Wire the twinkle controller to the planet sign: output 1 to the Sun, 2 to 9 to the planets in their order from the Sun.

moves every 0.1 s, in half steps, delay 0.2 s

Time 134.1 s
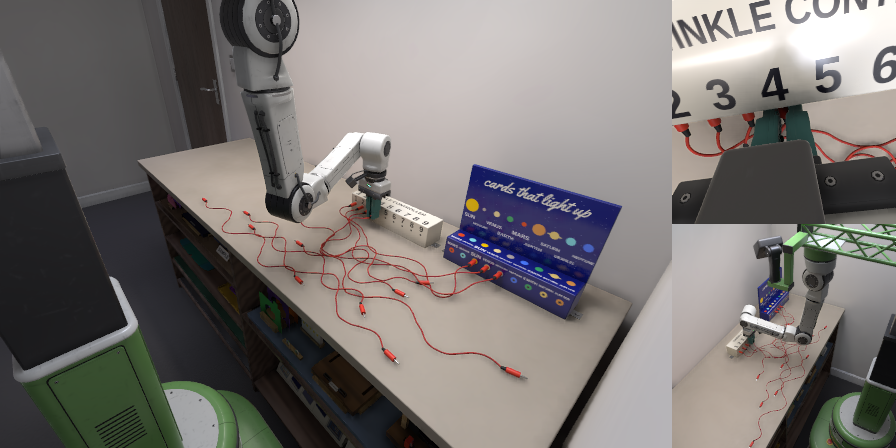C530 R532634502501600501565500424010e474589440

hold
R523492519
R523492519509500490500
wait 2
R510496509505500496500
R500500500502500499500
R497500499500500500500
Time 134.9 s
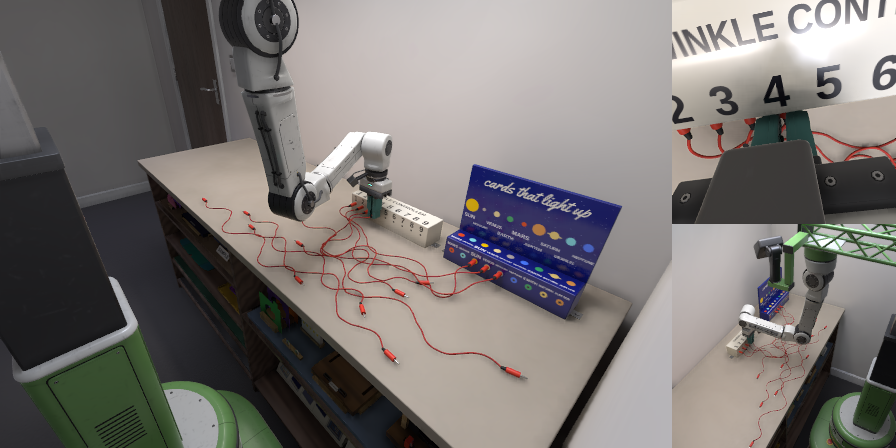C530 R532634502500600500566500425010e475589441

hold
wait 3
R499500498500500500515
hold
hold
hold
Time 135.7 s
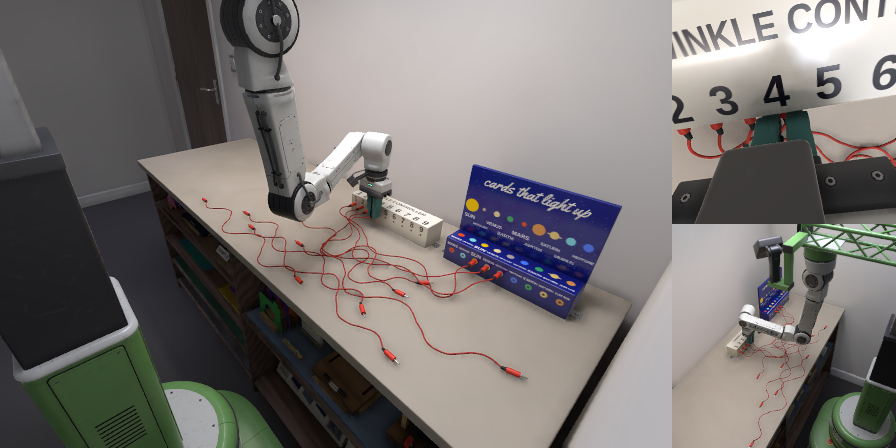C530 R532634502501600500566500424010e475589441

hold
R500500500
hold
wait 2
R489486489
R479472474501502502500
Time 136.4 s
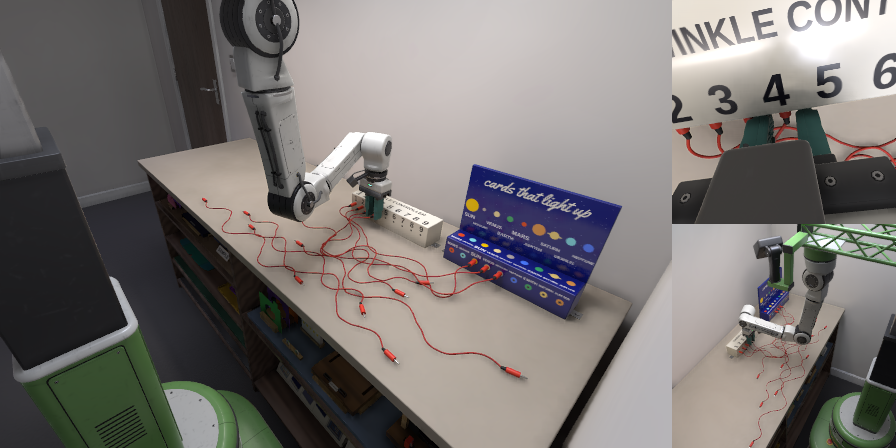C530 R532634502500600500566500424025e475589441

R482462445501510502500
R494462421500520500500
R515476403500526500500
R534490396498528501500
R544498396498530501500
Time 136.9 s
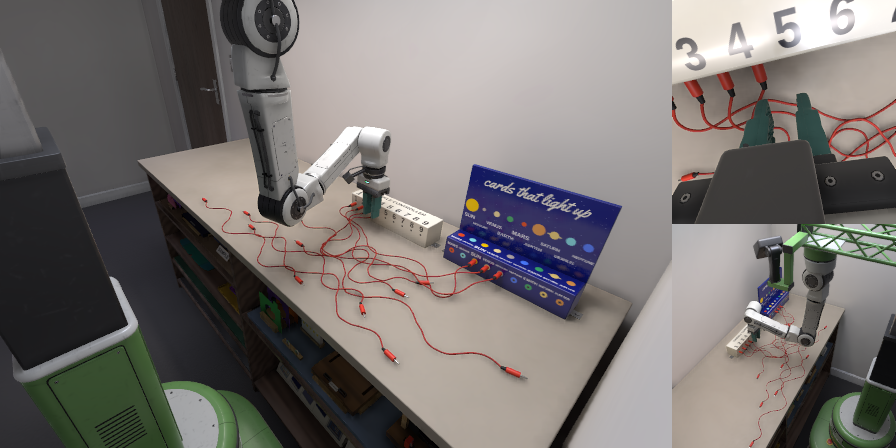C530 R529626489500600501558500419025e467590435

R547498397500530500500
R547500397500530500500
R547500397500530500500
R547500397498528501500
R547498397497528499500
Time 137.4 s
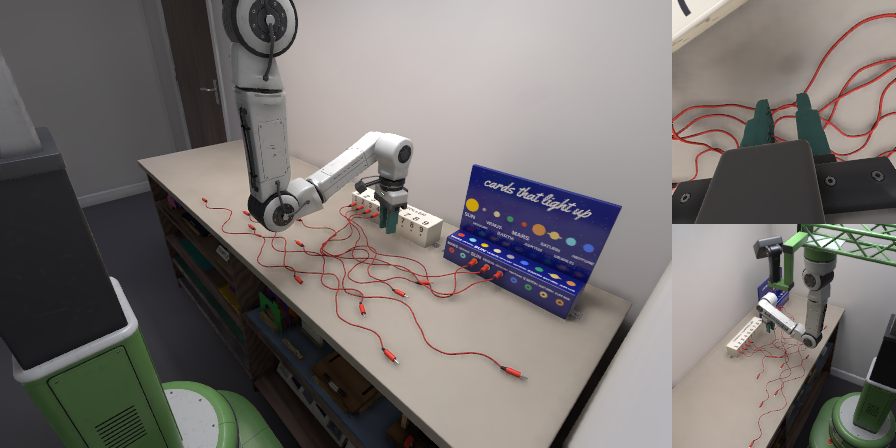C530 R540626464500600501537501407025e465590432

R547500397499530498500
R546504400500530500500
R542518412500526500500
R534532428498524501500
R520540458498518501500
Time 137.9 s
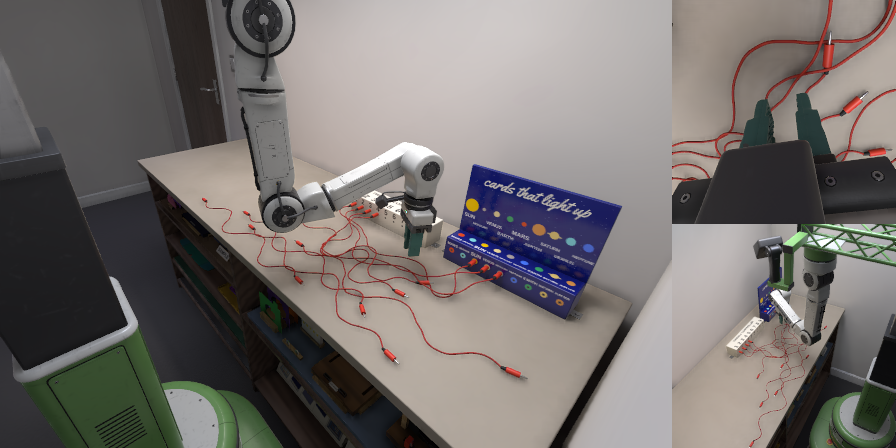C530 R553627435500600501508501400025e472590432

R509538484499512498500
R501524497499506498500
hold
hold
hold
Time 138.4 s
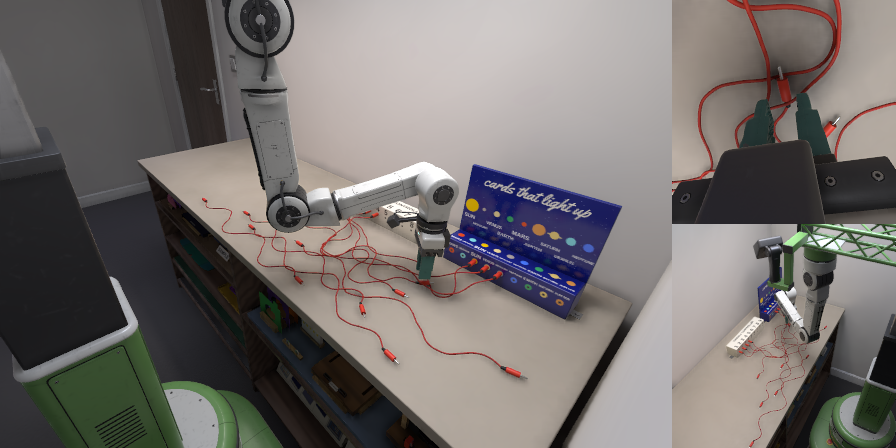C530 R556635427500600500496500400025e473590432

hold
R511506500501498491490
R519512499500498483500
R520520496499496481500
R516524498500496483500
R510524498500498489500
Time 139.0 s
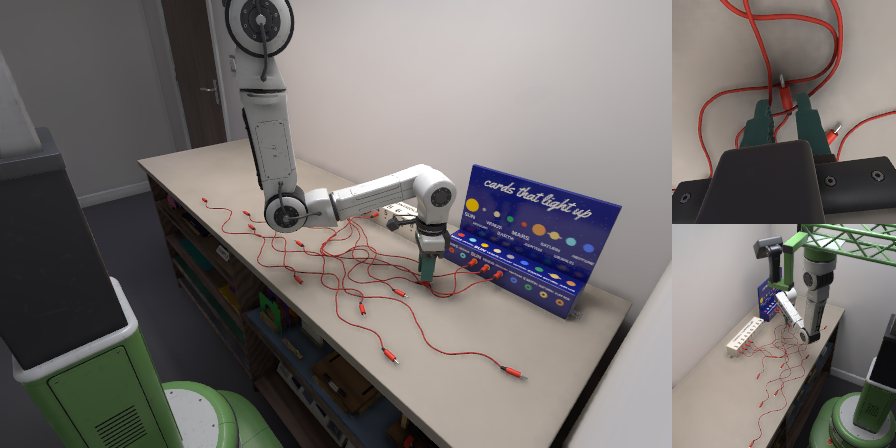C530 R559637427507600500497500400025e471590431

R502520499
R489510500
R478504500
R472502500
R477500501
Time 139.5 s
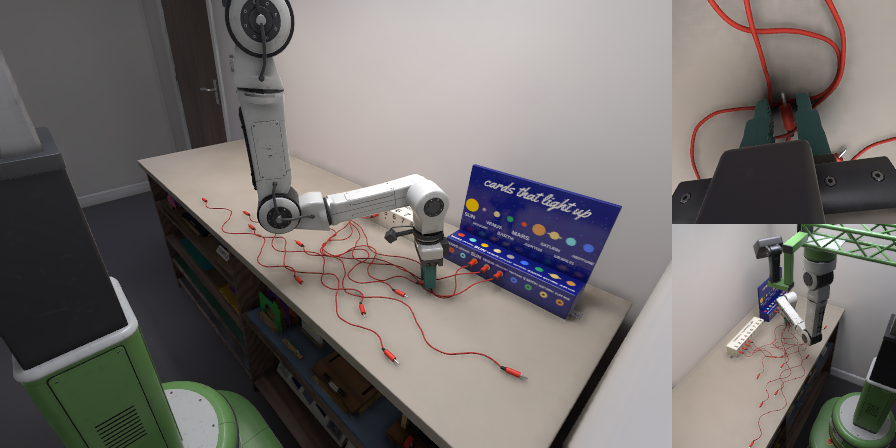C530 R559641427514599500499500400017e467590430

R485500500
hold
hold
hold
hold
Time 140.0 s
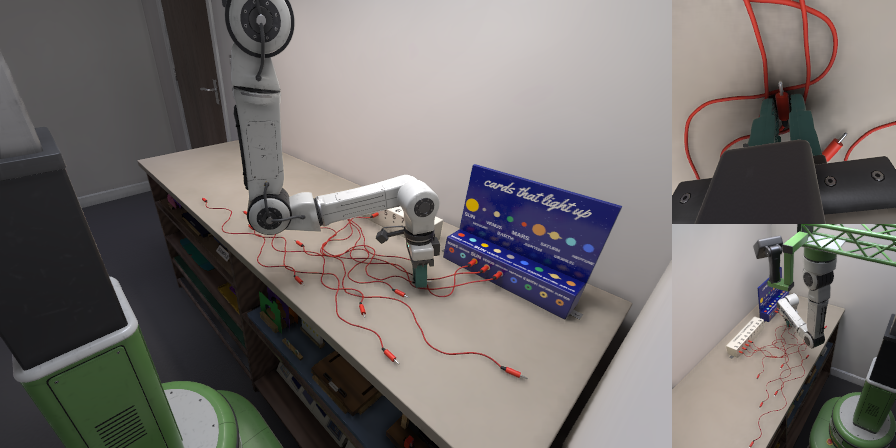C530 R555642427514599500499500400015e463590429

R496500501500502500500
R494502502501506502485
hold
hold
hold
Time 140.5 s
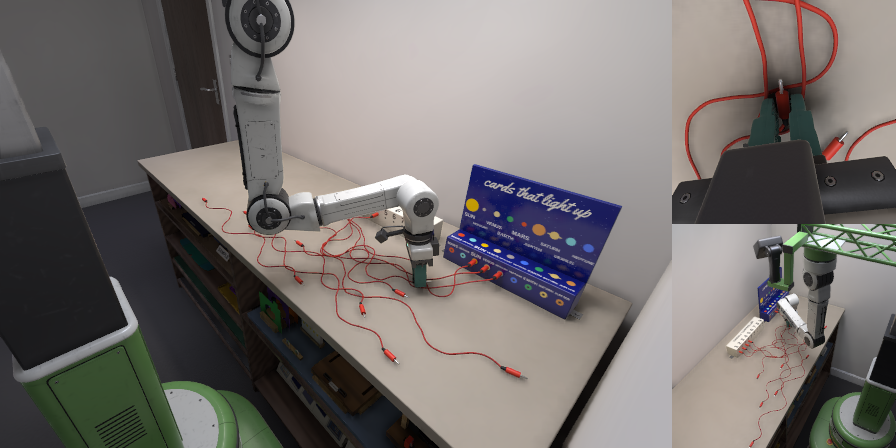C530 R555642427513599500496500400015e463590429

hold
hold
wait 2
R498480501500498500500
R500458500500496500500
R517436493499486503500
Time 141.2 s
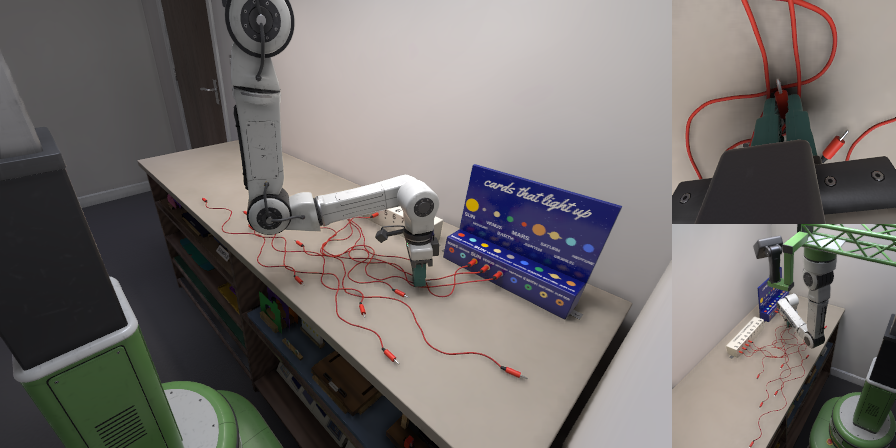C530 R555641427513599500496500400010e463590429

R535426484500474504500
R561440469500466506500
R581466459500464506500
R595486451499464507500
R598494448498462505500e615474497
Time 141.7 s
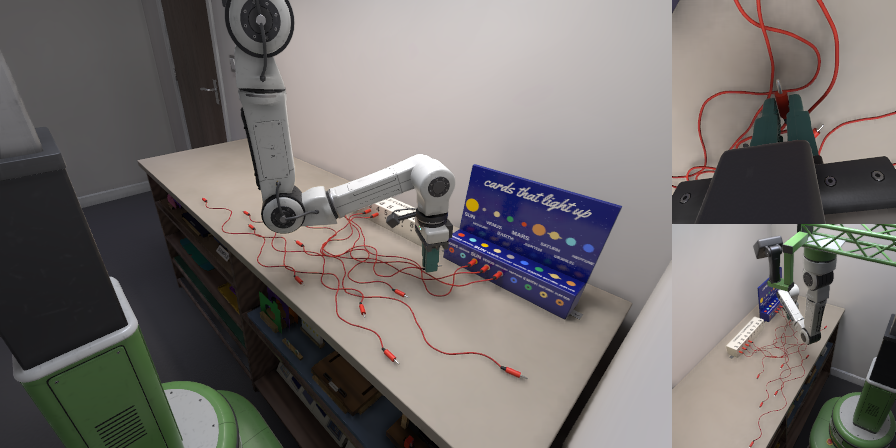C530 R564626422510600502517500401012e480589432

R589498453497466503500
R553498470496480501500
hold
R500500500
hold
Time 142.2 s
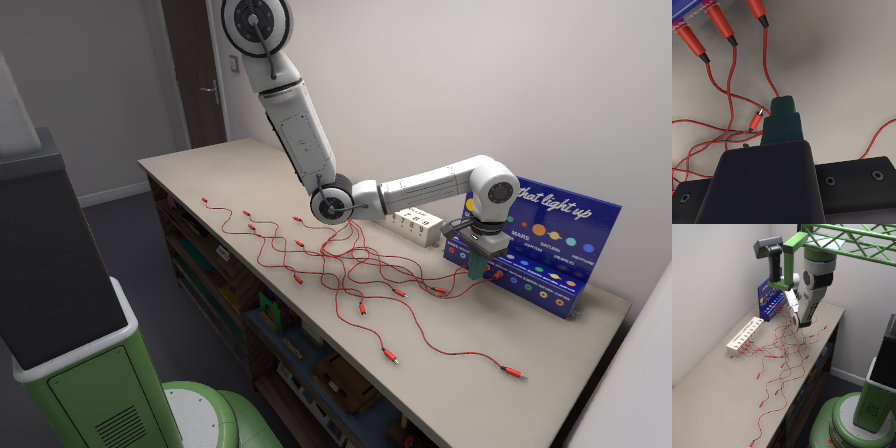C530 R583625412505600502541500409000e500584431

R498500501500502500525
R487500505501512502500
R474500510499524503500
R465500514499532503500
R461502516499534503500
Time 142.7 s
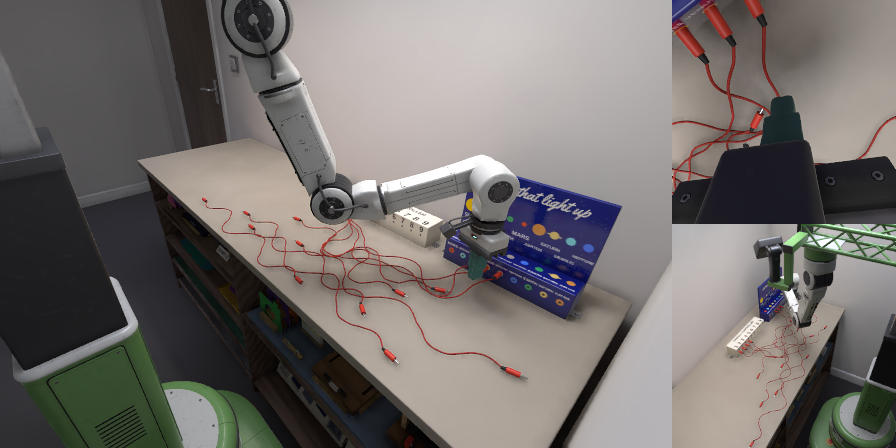C530 R581625413504600502533500406005e498584432

R459502516499536503500
R460504518499538503500
R462510518501538502500
R464514517501536502500
R468522513501536502500
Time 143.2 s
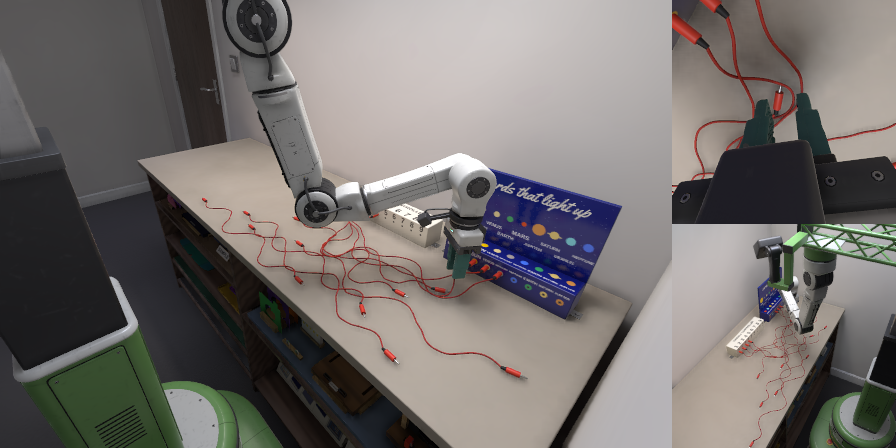C530 R570627418502600500501500400025e488587433

R475528512501536504500
R484534509501534504500
R493532505501530502500
R498520501500518500500
hold
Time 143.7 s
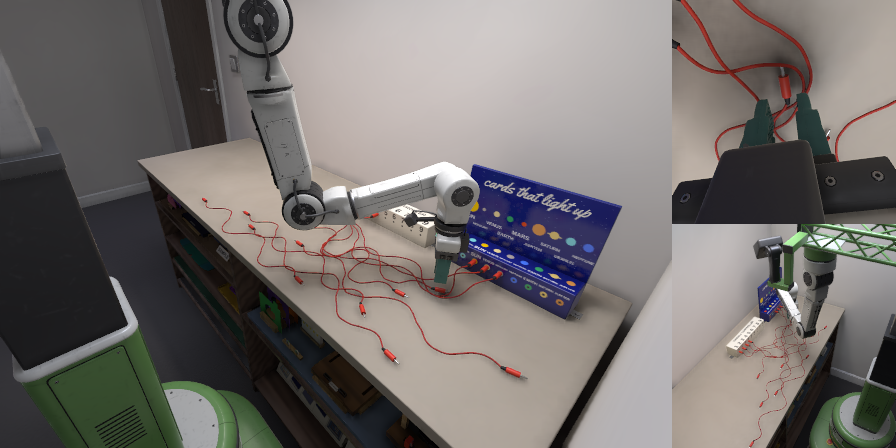C530 R565633420500600500472500404025e483588432

hold
R500500500
hold
R500504500500498500490
R499510498499496498500
R499514498499494496500
R499516498498494494500
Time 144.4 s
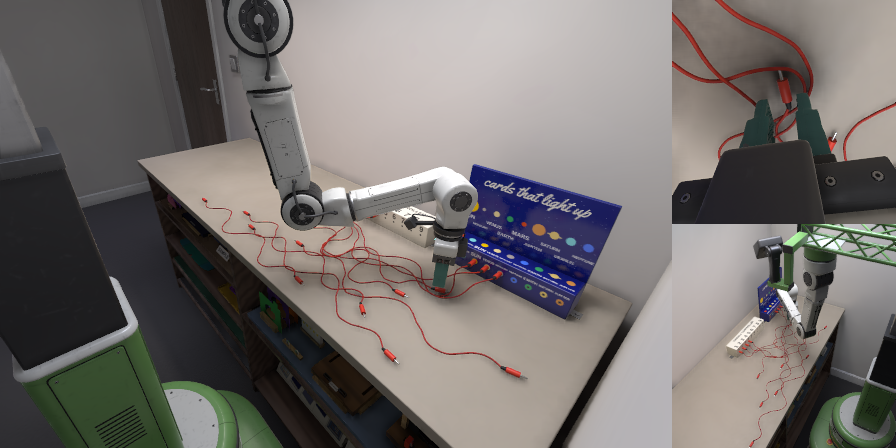C530 R565636420501600500469500405025e482589432

R501516497498494494500
R501518497499496496500
R500518500499498498500
R498518501
R500512500
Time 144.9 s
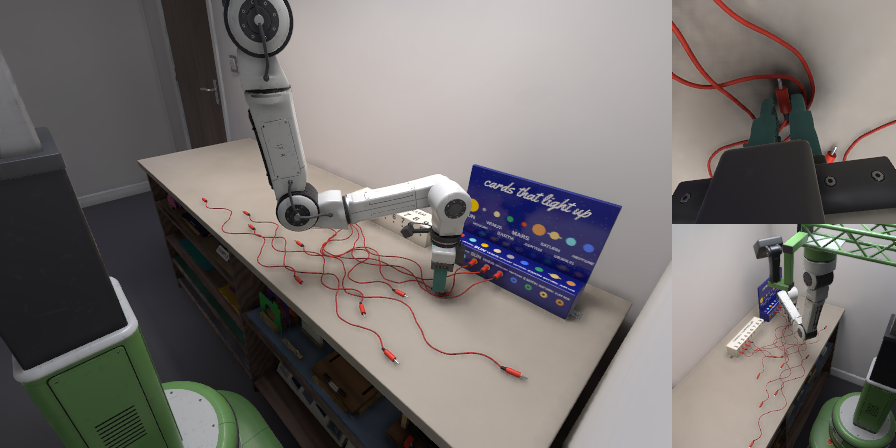C530 R565641420504600499473500404015e479589432

R499506498
hold
R500502500499500498485
hold
hold
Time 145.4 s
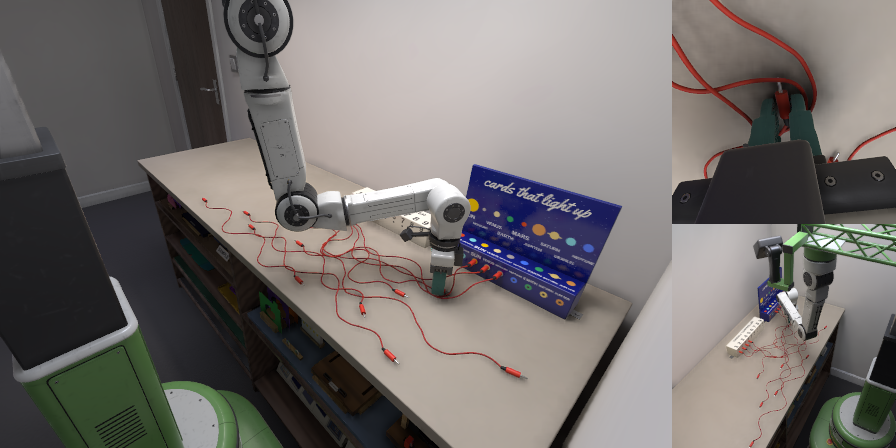C530 R565642420505600498473499404015e479589432

hold
hold
hold
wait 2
R500482500502496499500
R502460499502492499500
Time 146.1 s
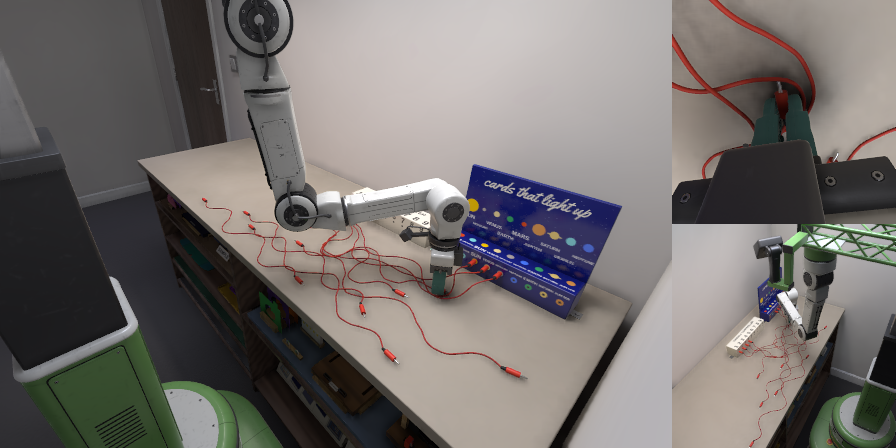C530 R565642420505600498473499404010e479589432

R509442496500482500500
R519436493500470500500
R533444485500462500500
R547458477500460500500
R558476472500460500500
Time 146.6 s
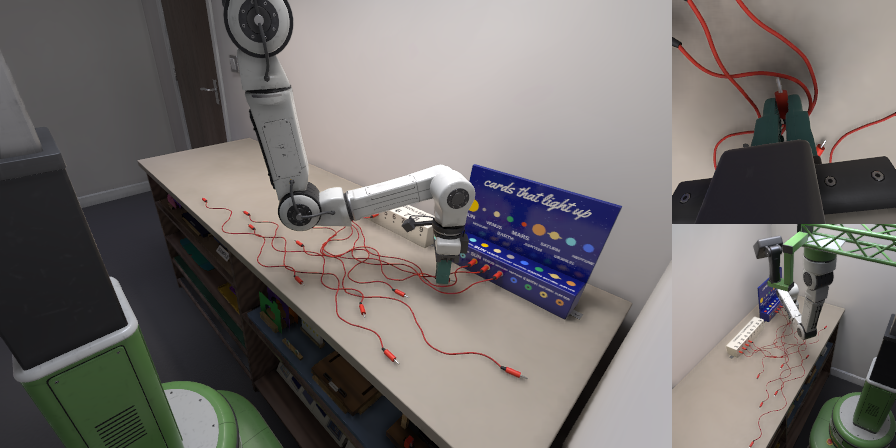C530 R568630419506600499489500401010e484588432

R563488468499462498500
R565496468499462498500
R565498469501462497500
R565500469501462497500
R566500471499462498500
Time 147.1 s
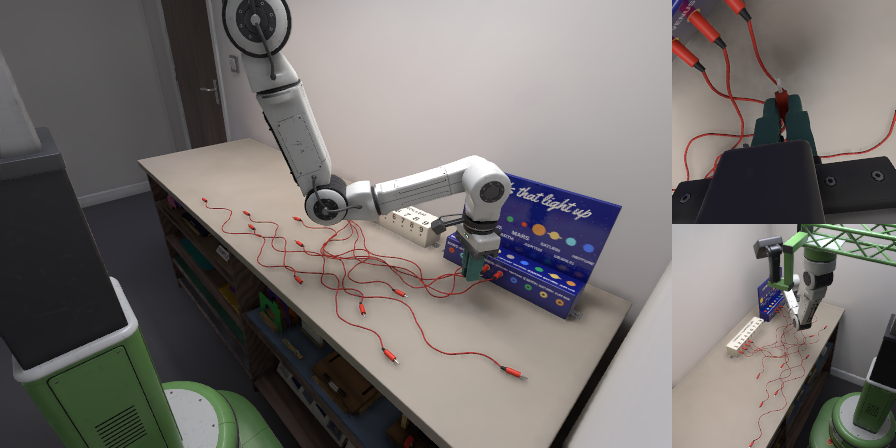C530 R581626412506600501521500402010e498584432

R566506478499460498500
R567514484501460497500
R562524492501466497500
R557530503499472498500
R542528509499482498500
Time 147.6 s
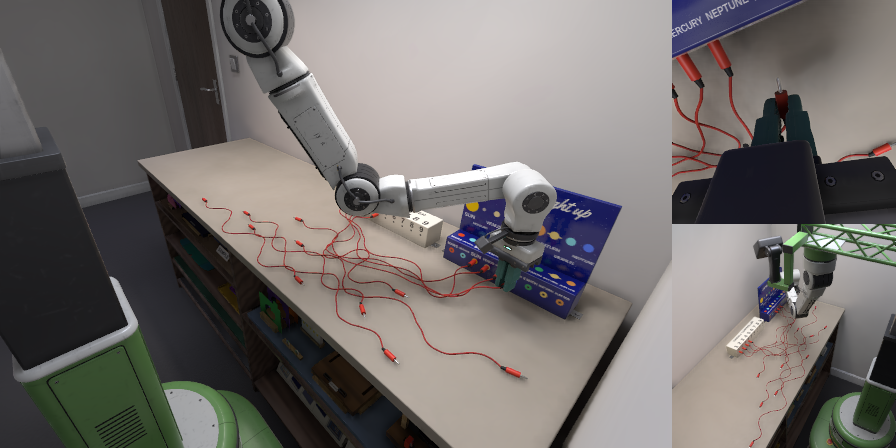C530 R600628405506600505557500418010e518574428

R528522510
R513512506
hold
R500500500
hold
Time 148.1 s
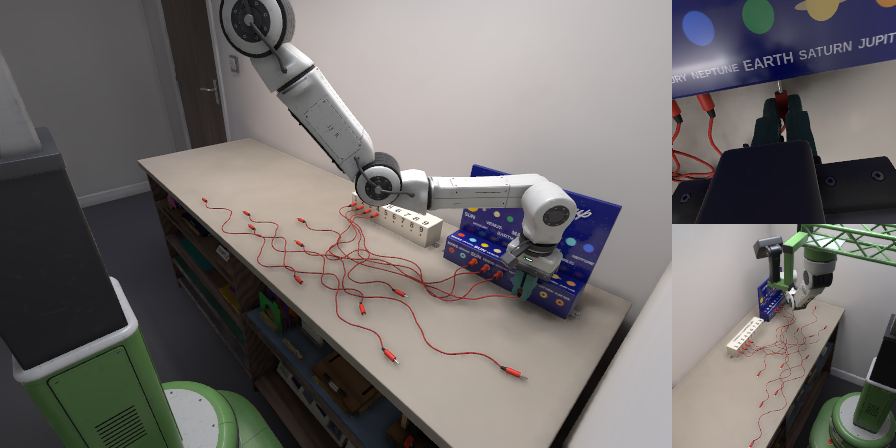C530 R609634406506600505565500424010e524570427

hold
R504500505
R507498508
R513498512502500499500
R515498516
R521498520503500497500
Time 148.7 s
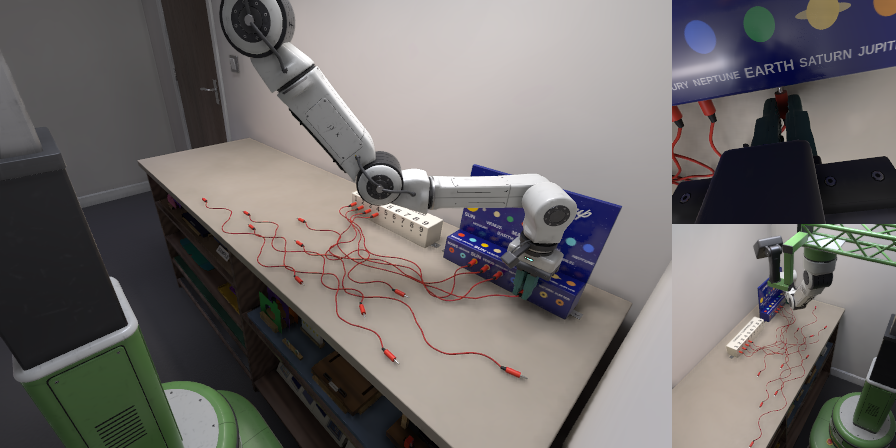C530 R610634407506600505565500424010e525570427

R527496524504500494500
R529494525505498491500
R529494523505498491500
R529494523
R529494523
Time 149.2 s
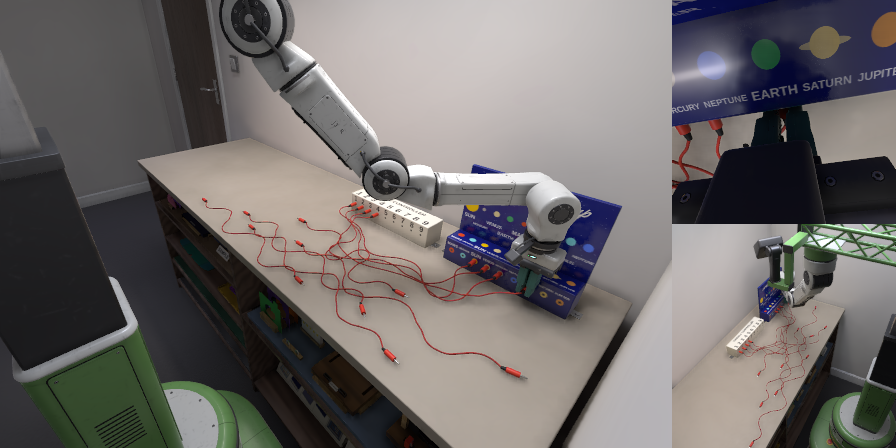C530 R612634410506600507565501424010e528567428

hold
R529492523
hold
hold
R513496510501498493500
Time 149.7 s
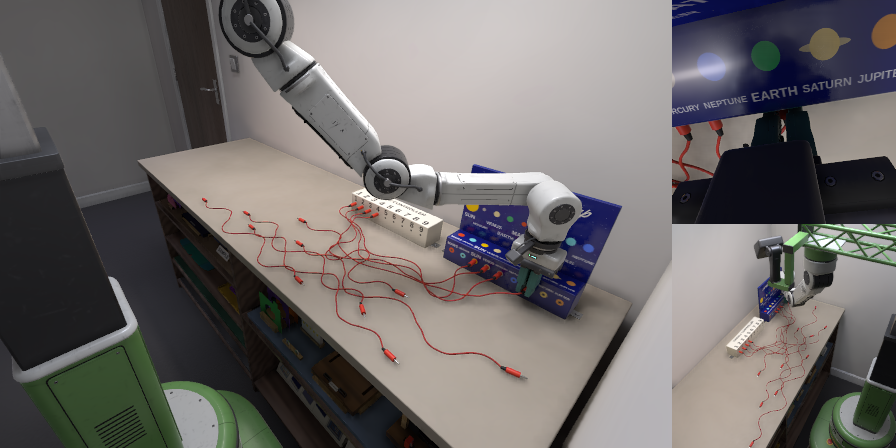C530 R612634410506600506565501424010e528567428

R500500500499498498500
R497500497497500499500
hold
hold
R498500501501498502515
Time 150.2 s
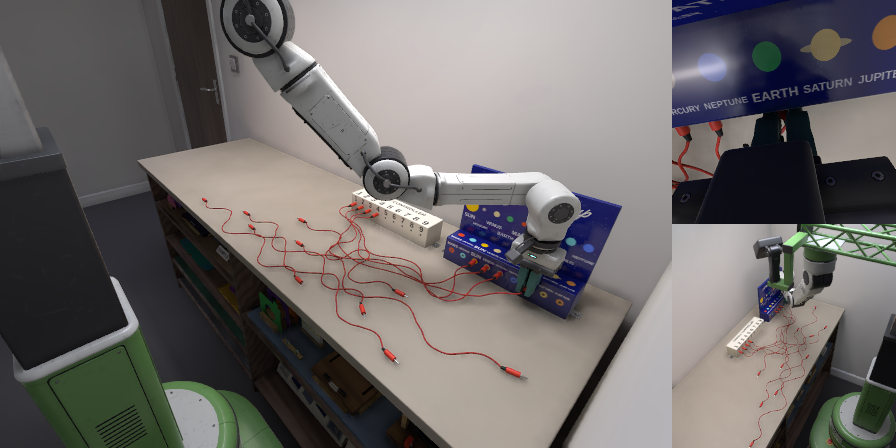C530 R613634410506600505565500424010e527567428

hold
hold
hold
hold
hold
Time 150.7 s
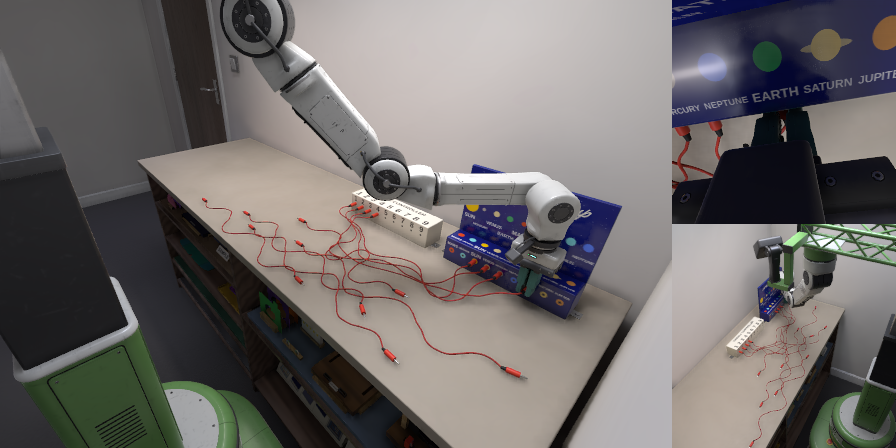C530 R612634410506600505565500424013e528567428

hold
hold
R488486492
R472472485
R448462493500492500500
R426462510500484500500
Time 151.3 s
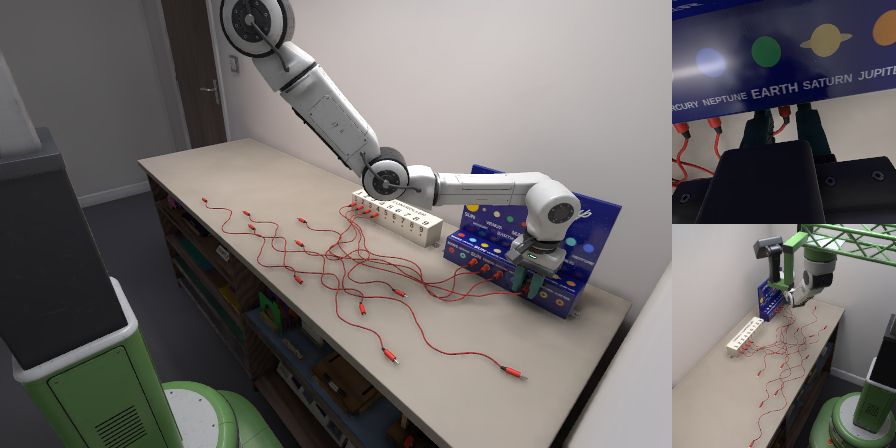C530 R611632408506600505566500425025e525570428

R413476535499476503500
R408490554499472503500
R408498567499470503500
R409500569499470503500
R412502570499470503500
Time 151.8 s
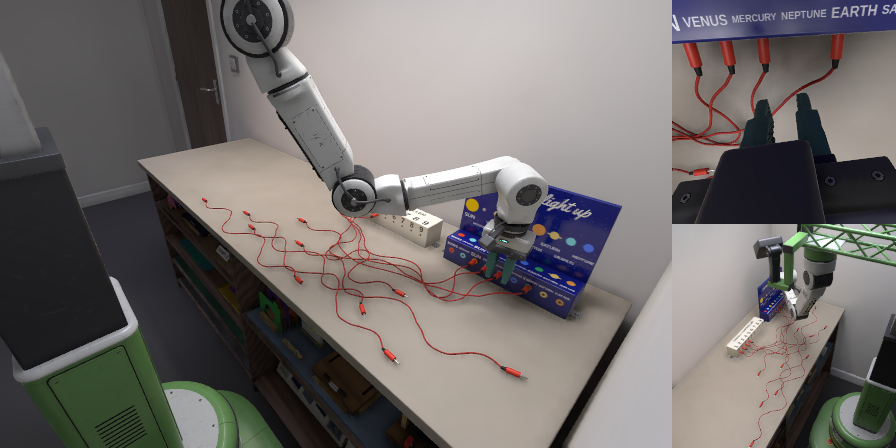C530 R591626416505600505578499437025e504582431

R412502570501470502500
R409500569501470502500
R411500568498470501500
R411500568498470501500
R411500568499470503500
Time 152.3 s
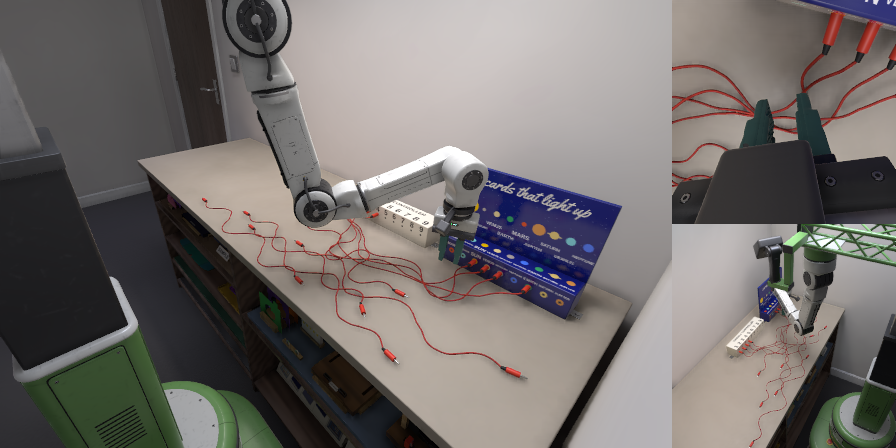C530 R570626432503600505591500458025e486588433

R411502568499470503500
R411502568500470500500
R413500567500470500500
R413500567498470501500
R413500567499470503500e444496490
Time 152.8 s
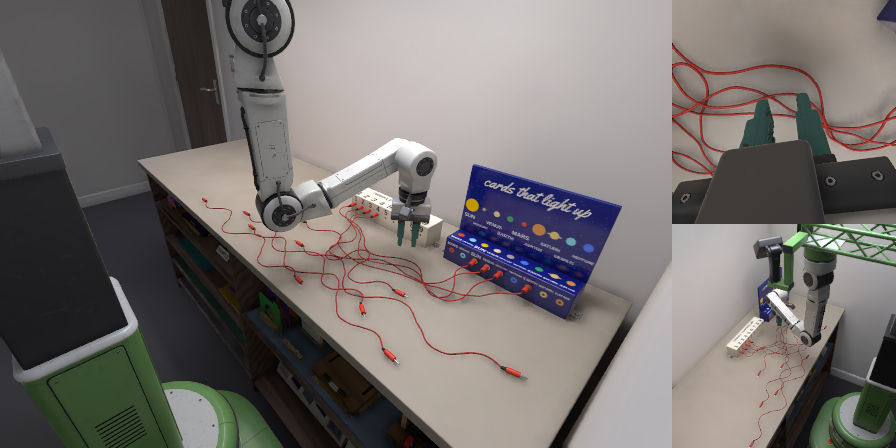C530 R547626451501600504599499484025e466590432

R411500568499470503500
R413500567500470500500
R413500567500470500500
R411500568498470501500
R413500567498470501500
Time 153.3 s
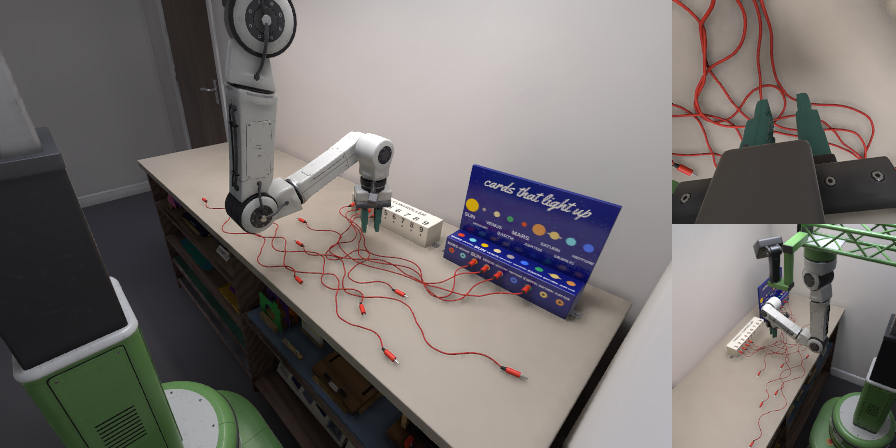C530 R524626469500600503599500512025e452589429

R413500567500470500500
R413500567500472500500
R413500567500472500500
R413500567500470500500
R413500567500470500500e511504511
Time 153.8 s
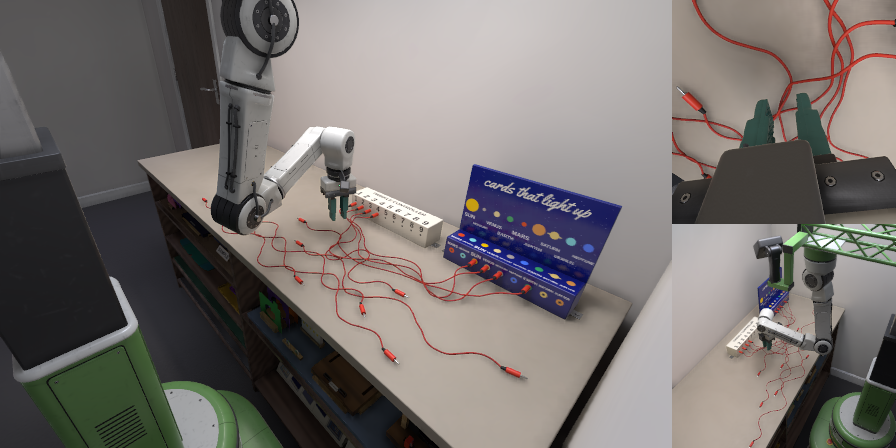C530 R498626488500600501592500540025e447587424

R415504567498470501500e516504517
R424520557498472501500
R439534546500476500500
R464540528500482500500
R485536510500488500500
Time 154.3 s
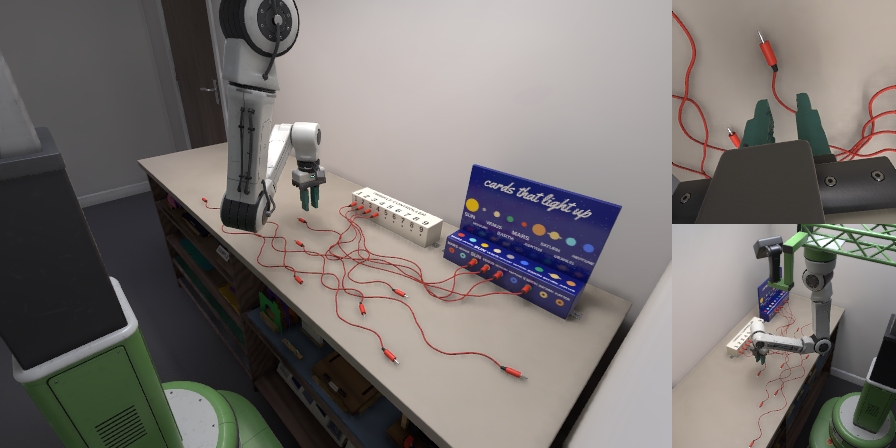C530 R477629505500600500578500563025e452588428

R496524501
hold
R500500500500498500500
hold
hold
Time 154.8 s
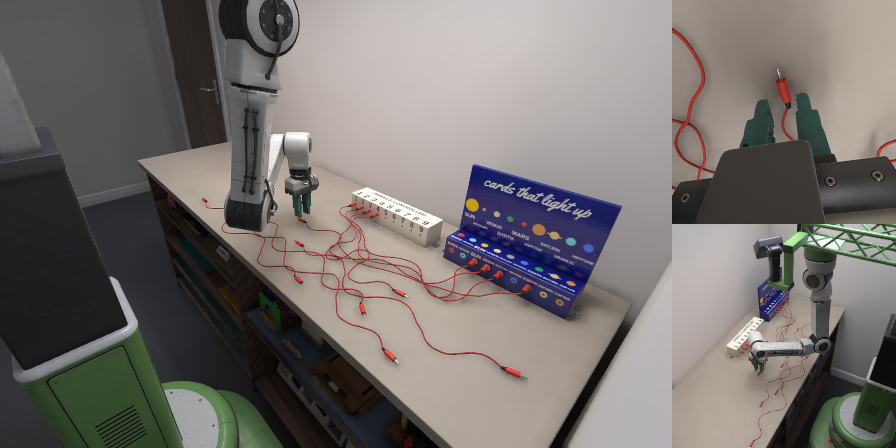C530 R474635507500600500573500568025e452588427

R502516499503494501500
R503532501503486501500
R501536502500488500500
R501530502
R500518500
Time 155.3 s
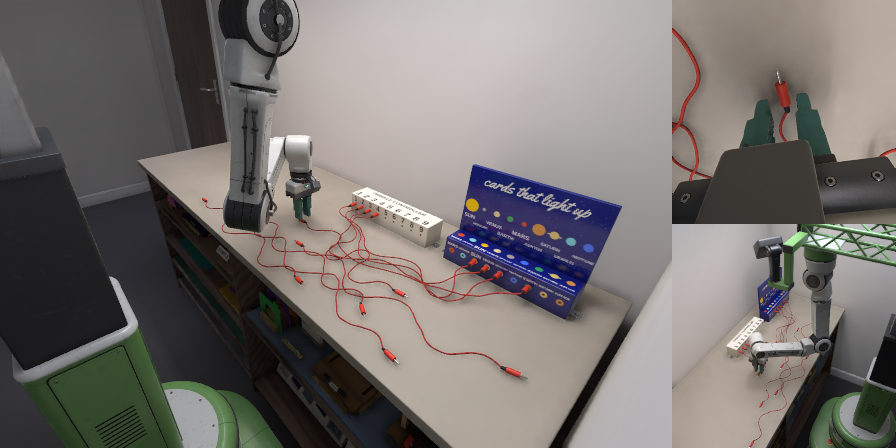C530 R474639508500600500568500573025e452588427

hold
hold
R500498500500500500475
hold
hold
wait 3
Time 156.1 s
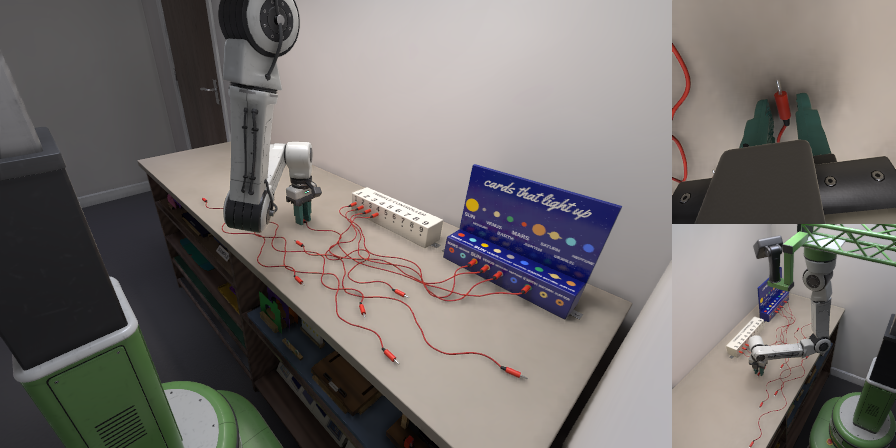C530 R474642508500600500567500574025e452588427

hold
hold
hold
hold
hold
hold
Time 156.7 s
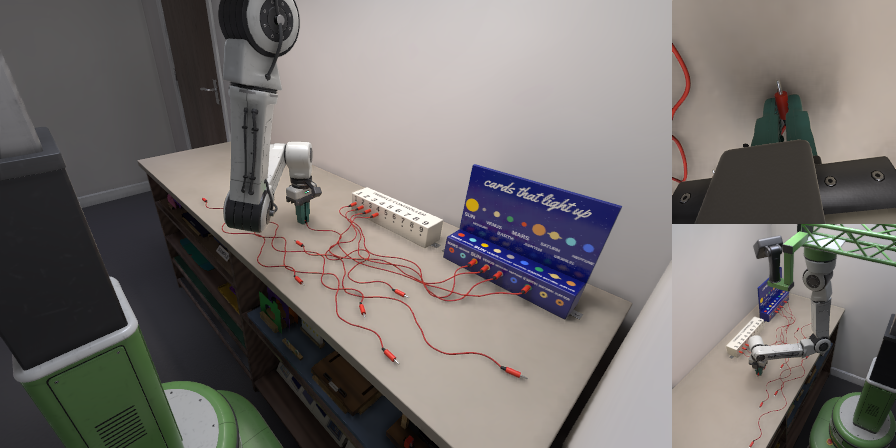C530 R474642508500600500567500574010e452588427

R500480500500502500500
R502460499500508500500
R506450498500520500500
R511448496500532500500
R519452493500536500500
R528458489500538500500
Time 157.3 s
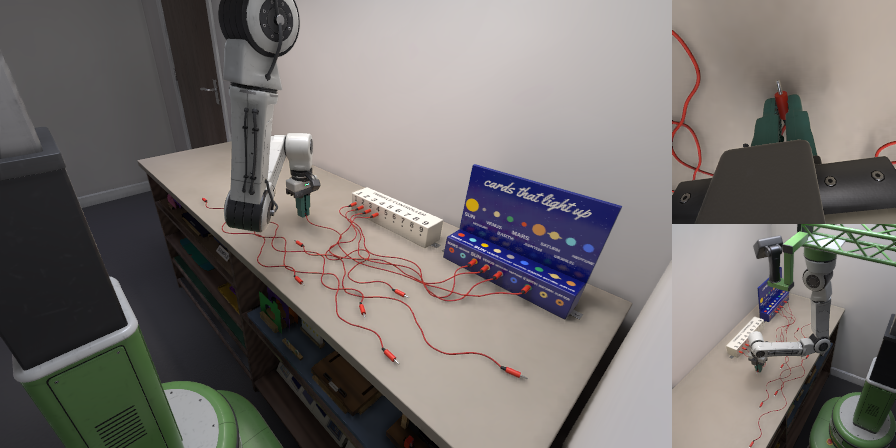C530 R475634507500600500575500567010e452588427

R540470486500540500500
R547480483500540500500
R551490482500538500500
R551496482500538500500
R551498482500538500500
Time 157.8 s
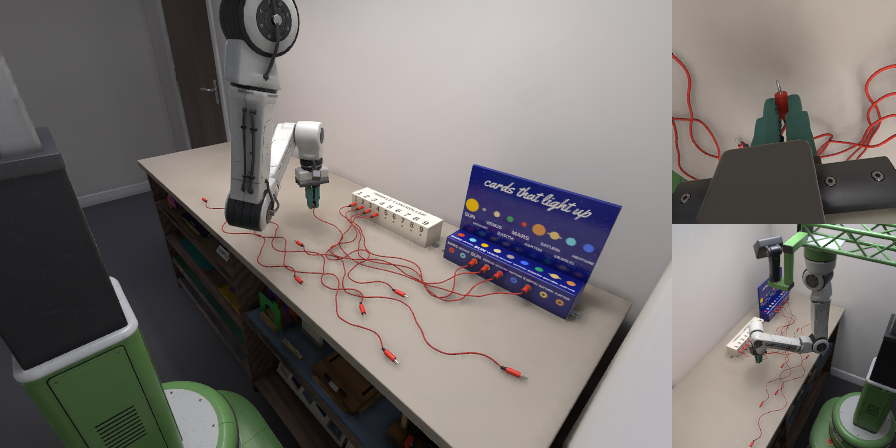C530 R484626504500600501593500537010e452588429

R551498482500538500500
R551500482500538500500
R551500482500538500500
R553500481500540500500
R553498481499540498500
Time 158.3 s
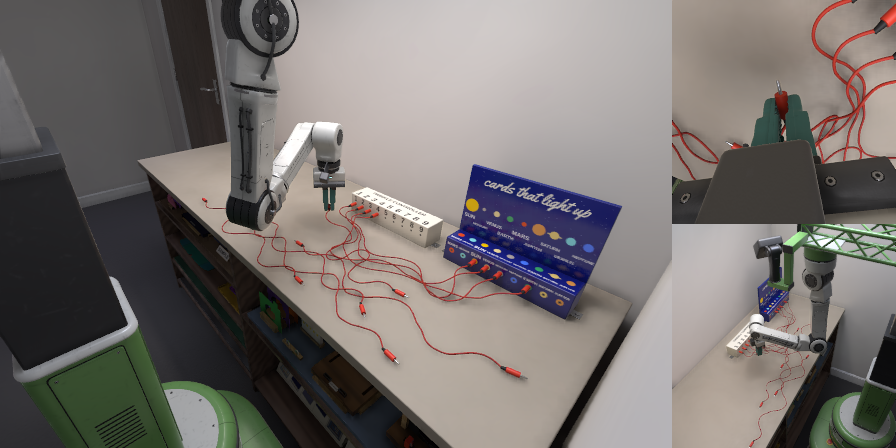C530 R499626499500600501600500499010e454589431

R553498481499538498500
R551500482500538500500
R551500482500538500500
R551500482500538500500
R552502484500538500500
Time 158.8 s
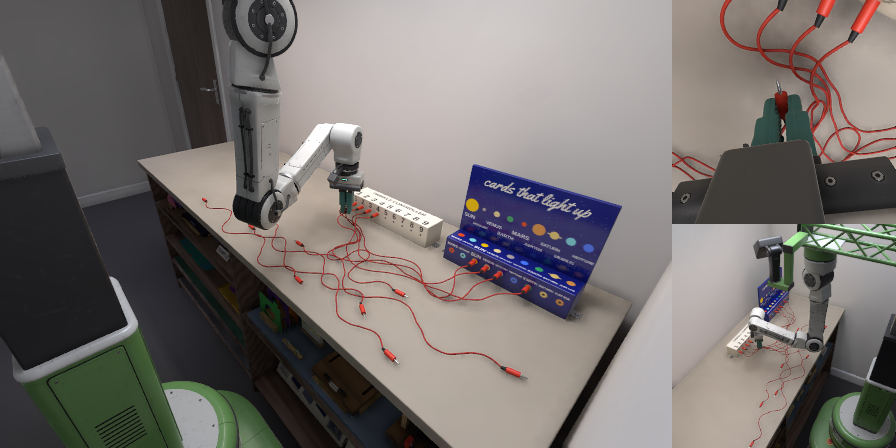C530 R512626494500600500593500464010e458589433

R553506487500540500500
R553510492500540500500
R550514495500538500500
R549522500500534500500
R545528505500528500500
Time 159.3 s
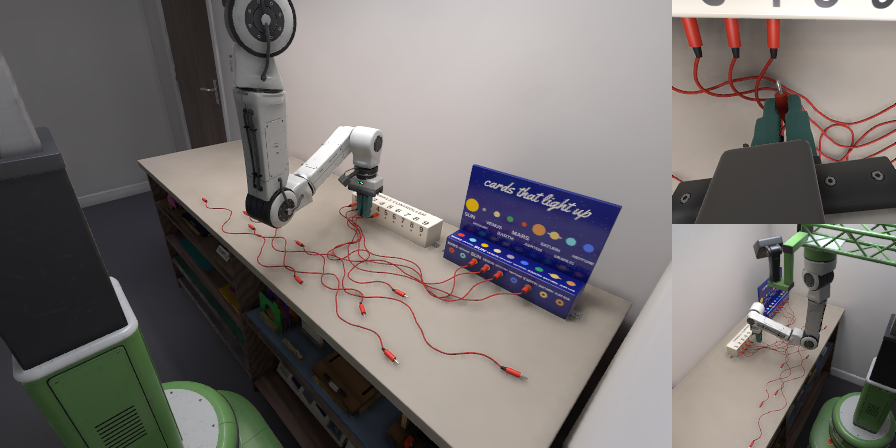C530 R525627491500600500577500436010e463589435

R536526509502516499500
R525520509
R513512506
R505504502499500498500
hold
